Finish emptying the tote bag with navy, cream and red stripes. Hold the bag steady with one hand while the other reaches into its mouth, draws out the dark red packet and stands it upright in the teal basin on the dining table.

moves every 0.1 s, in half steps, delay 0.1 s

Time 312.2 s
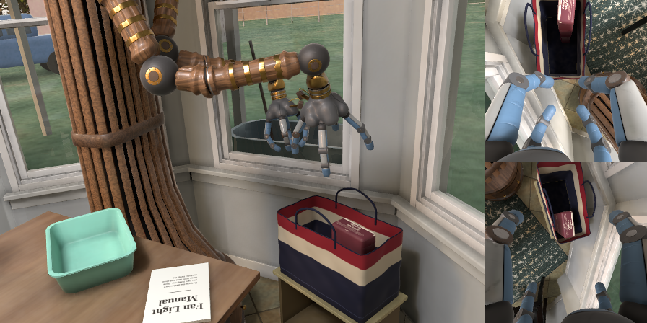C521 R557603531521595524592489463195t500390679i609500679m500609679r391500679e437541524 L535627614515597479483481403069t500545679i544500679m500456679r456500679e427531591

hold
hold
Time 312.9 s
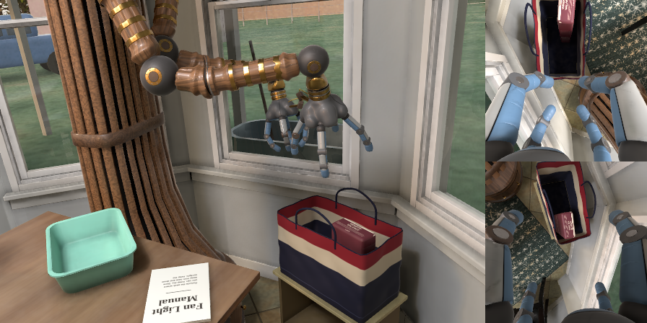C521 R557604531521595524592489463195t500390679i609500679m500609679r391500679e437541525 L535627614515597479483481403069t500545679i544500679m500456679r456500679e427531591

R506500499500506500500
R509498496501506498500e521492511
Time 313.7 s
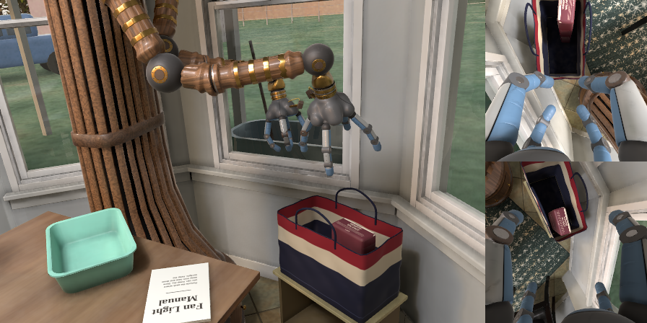C521 R563603531525594522586488451195t500390679i609500679m500609679r391500679e441540528 L535627614515597479483481403069t500545679i544500679m500456679r456500679e427531591

R526498507502518497500e531488529
R527500510504520498500e532488532
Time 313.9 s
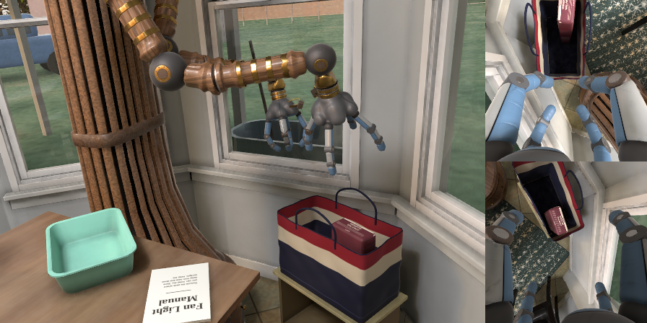C521 R567602531527594521583488445195t500390679i609500679m500609679r391500679e443540531 L535627614515597479483481403069t500545679i544500679m500456679r456500679e427531591

R523502512504520498500e531488534
R521504516504518498500e529488537
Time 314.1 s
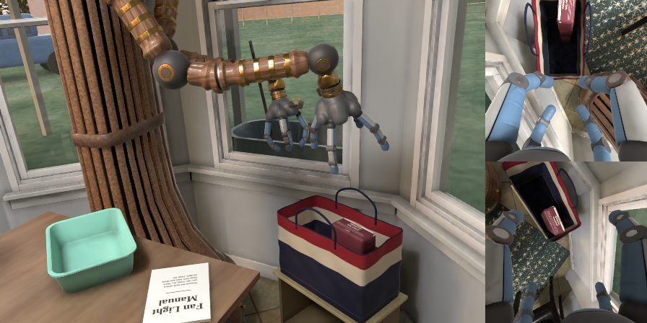C521 R570602532530593521578489439195t500390679i609500679m500609679r391500679e445539533 L535627614515597479483481403069t500545679i544500679m500456679r456500679e427531591

R521508520506518499500e528486539
R518508523506520499500e527486540
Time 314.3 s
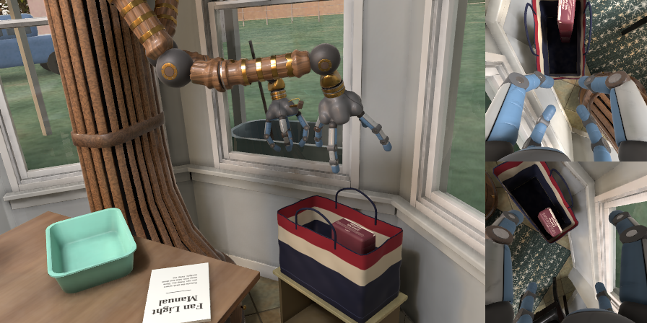C521 R573603534532593520574489433195t500390679i609500679m500609679r391500679e446538537 L535627614515597479483481403069t500545679i544500679m500456679r456500679e427531591

R513510525504518500500e524488541
R509514527504516500500e522488540
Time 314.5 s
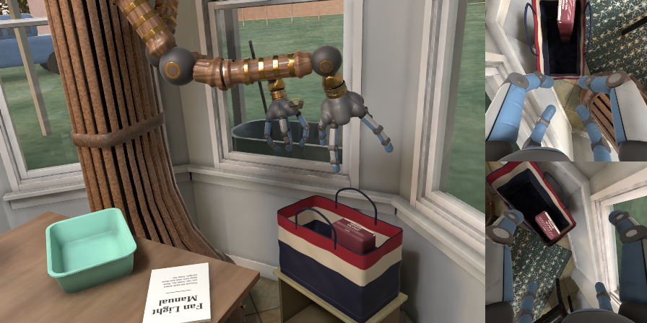C521 R576603537533592520568491428195t500390679i609500679m500609679r391500679e448537540 L535627614515597479483481403069t500545679i544500679m500456679r456500679e427531591

R508514529506516502500e522488540
R506514528506514502500e520486539
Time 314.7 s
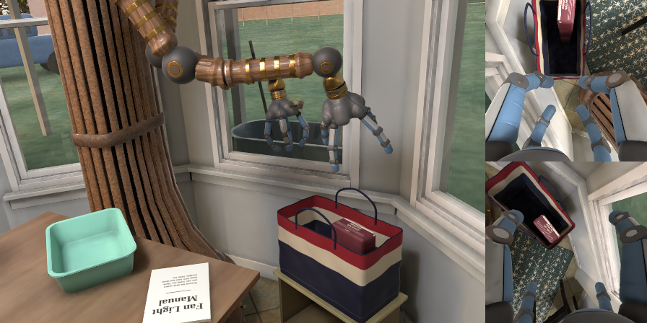C521 R577605540534592520564493423195t500390679i609500679m500609679r391500679e449537544 L535627614515597479483481403069t500545679i544500679m500456679r456500679e427531591

R504514528504512500500e517488537
R500516526504512500500e515488536
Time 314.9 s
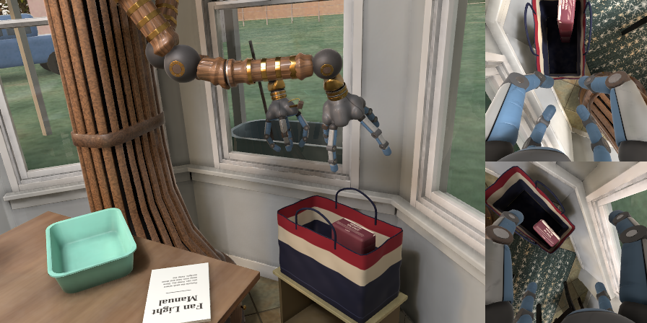C521 R578607543535592520559495419195t500390679i609500679m500609679r391500679e450537547 L535627614515597479483481403069t500545679i544500679m500456679r456500679e427531591

R497514524504510500500e516488531
R496512521503508502500e515488528
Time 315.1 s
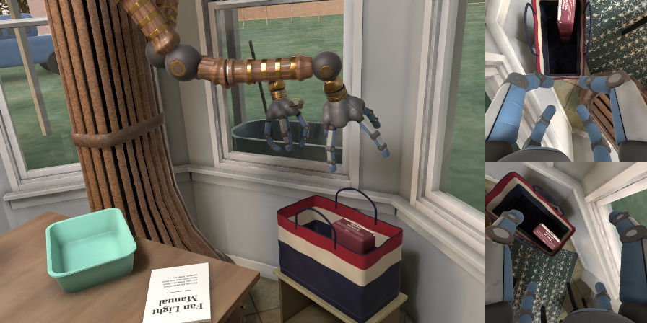C521 R579608546535591520555497417195t500390679i609500679m500609679r391500679e450536550 L535627614515597479483481403069t500545679i544500679m500456679r456500679e427531591

R495510516503506502500e517488525
R495508511502504501500e515488521
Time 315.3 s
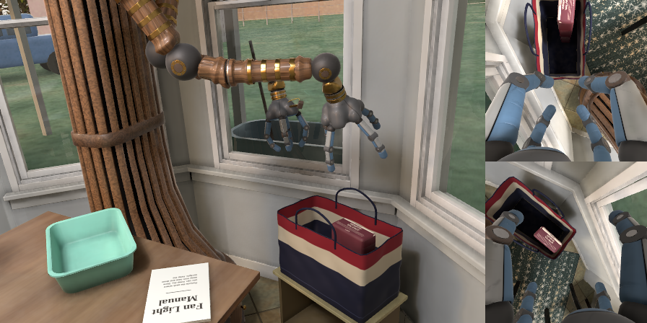C521 R579609549535591520552499415195t500390679i609500679m500609679r391500679e450536552 L535627614515597479483481403069t500545679i544500679m500456679r456500679e427531591

R496506507502504501500
hold
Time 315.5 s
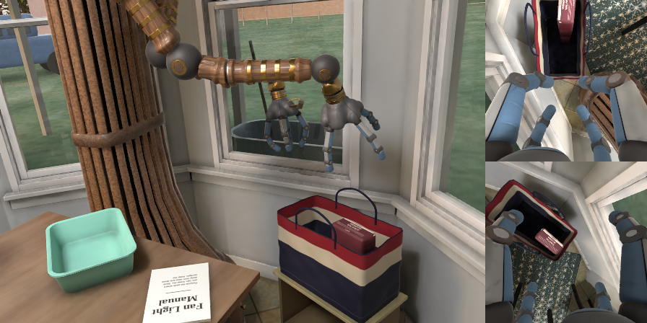C521 R579610550535591521551500414195t500390679i609500679m500609679r391500679e450536553 L535627614515597479483481403069t500545679i544500679m500456679r456500679e427531591

hold
R498500499
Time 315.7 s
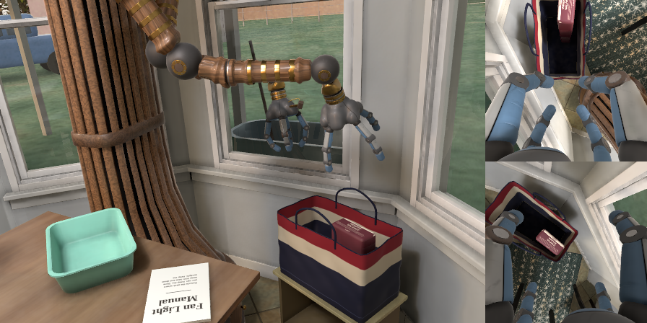C521 R579611551535591521550500413195t500390679i609500679m500609679r391500679e450536554 L535627614515597479483481403069t500545679i544500679m500456679r456500679e427531591

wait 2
R497508498e515498510 L497508498e517524522
R497518498e515508510 L497520498e517536522
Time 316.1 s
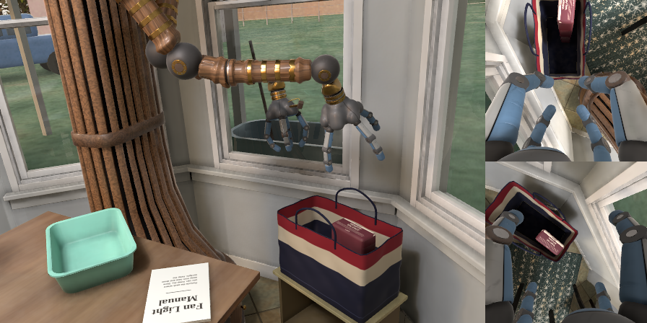C521 R579611551535591521550500414195t500390679i609500679m500609679r391500679e450536554 L535627614515597479483481403069t500545679i544500679m500456679r456500679e427531591

R497528498e515520510 L498530499e519544519
R498538499e515526510 L498538499e521550516
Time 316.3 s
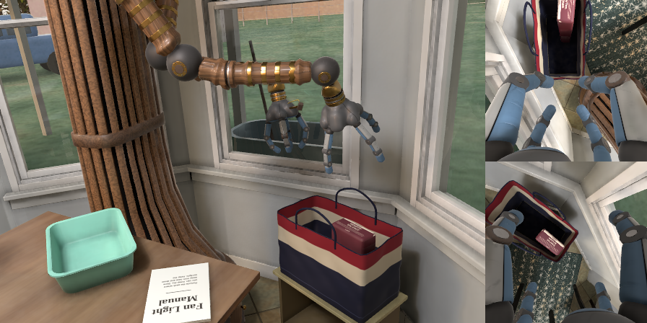C521 R579613551535591520550500414195t500390679i609500679m500609679r391500679e450538554 L534629614515597479483481403069t500545679i544500679m500456679r456500679e427533592

R498548499e515530510 L498548499e521554516
R498552499e515530510 L499552497e522556518
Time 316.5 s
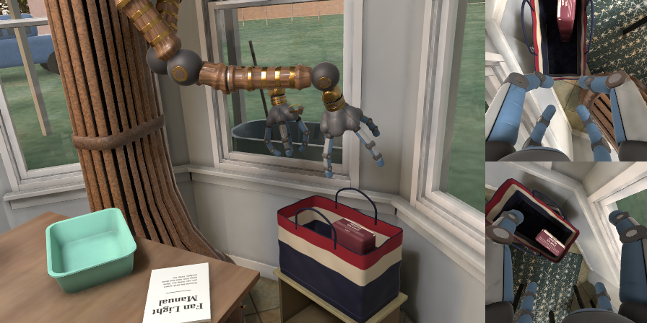C521 R579617551535591520550500414195t500390679i609500679m500609679r391500679e450542554 L534634614515597479483481403069t500545679i544500679m500456679r456500679e427537592

R497546498e515530510 L498546499e520554517
R496540500e514530509 L498540499e518552516
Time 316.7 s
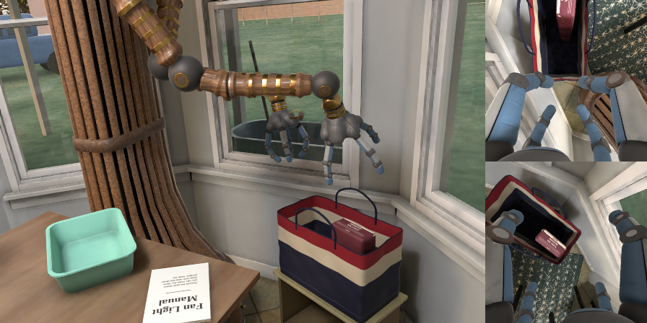C521 R579623551535591520550500413195t500390679i609500679m500609679r391500679e451546554 L535640614515597479483481403069t500545679i544500679m500456679r456500679e427542592

R496536500e514530509 L497536498e518552516
R497538498e514530509 L497538498e518552516
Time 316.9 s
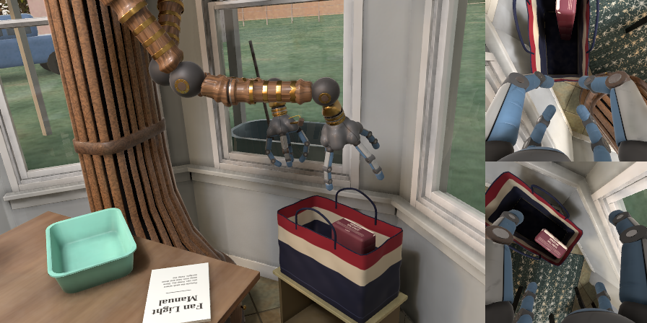C521 R579628551535591521550500414195t500390679i609500679m500609679r391500679e451551554 L535644614515597479483481403069t500545679i544500679m500456679r456500679e427546592

R498540499e515530510 L498542499e518552516
R498542499e515530510 L498542499e518554516
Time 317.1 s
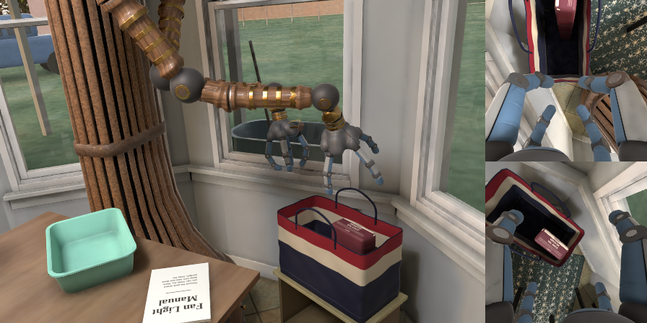C521 R579632551535591520550500414195t500390679i609500679m500609679r391500679e450555553 L534648614515597479483481403069t500545679i544500679m500456679r456500679e427551592

R497538501e514532509 L498538499e516552515
R497538501e514532509 L498538499e518552513
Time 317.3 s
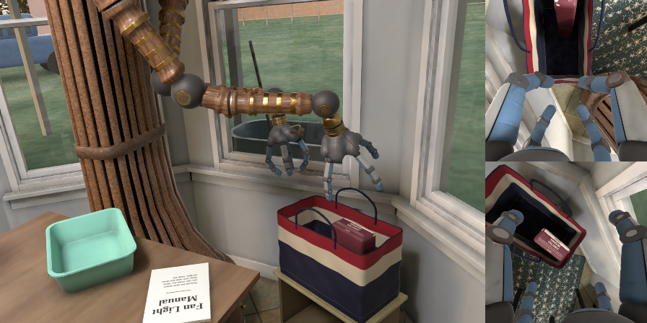C521 R579636551535591520550500414195t500390679i609500679m500609679r391500679e451559554 L534653614515597479483481403069t500545679i544500679m500456679r456500679e427556592

R497542498e514532509 L498542499e519554514
R497544498e514532509 L498544499e518554516
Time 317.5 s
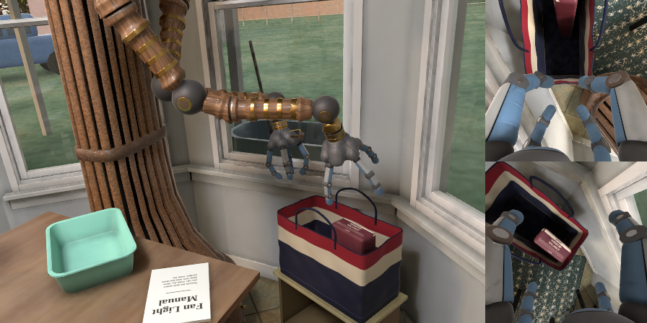C521 R579641551535591520550500414195t500390679i609500679m500609679r391500679e451564554 L534657614515597479483481403069t500545679i544500679m500456679r456500679e427560592

R498542499e514532509 L499542497e516552515
R498540499e514532509 L499540497e516552515
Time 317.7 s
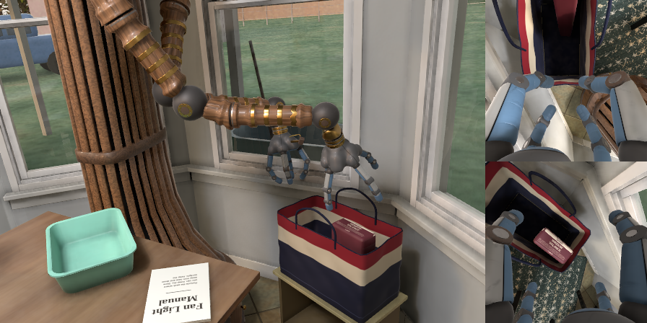C521 R579646551535591520550500414195t500390679i609500679m500609679r391500679e451569554 L534662614515597479483481403069t500545679i544500679m500456679r456500679e427565592

R497540501e514532509 L498540499e516552515
R497538501e512532510 L498538499e515552514
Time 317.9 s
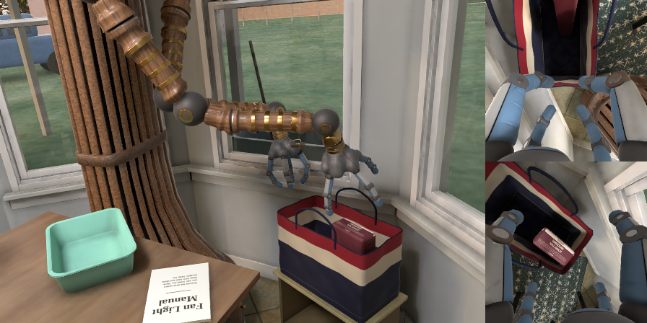C521 R579650551535591520550500414195t500390679i609500679m500609679r391500679e451573554 L535667613515597479483481403069t500545679i544500679m500456679r456500679e428569592

R497530498e511534509 L498530499e514550511
R497518498e511522509 L497520498e514540511
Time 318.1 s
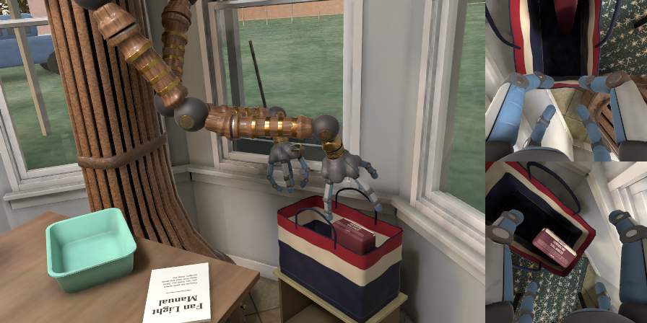C521 R579655551535591520550500414195t500390679i609500679m500609679r391500679e451578554 L535671614515597479483481403069t500545679i544500679m500456679r456500679e427574592

R498508499
hold
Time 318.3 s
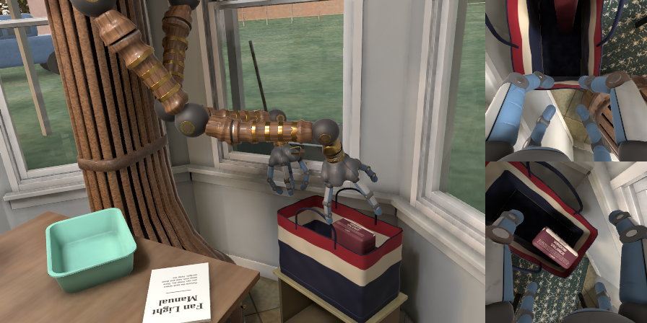C521 R578657551535591521550500414195t500390679i609500679m500609679r391500679e450582554 L535673614515597479483481403069t500545679i544500679m500456679r456500679e427578592

hold
hold
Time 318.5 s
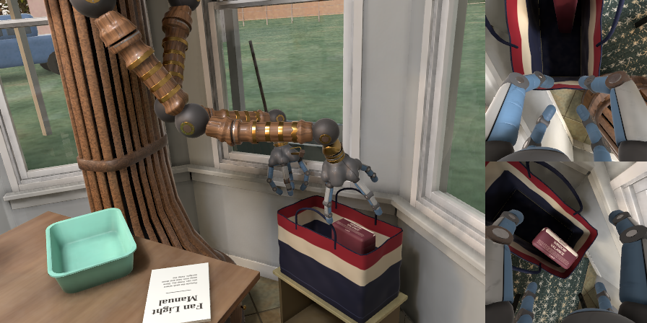C521 R579657551535591521550500414195t500390679i609500679m500609679r391500679e451582554 L534673613515597479483481403069t500545679i544500679m500456679r456500679e427578592

hold
L497518498t500498500i498500500m500502500r502500500
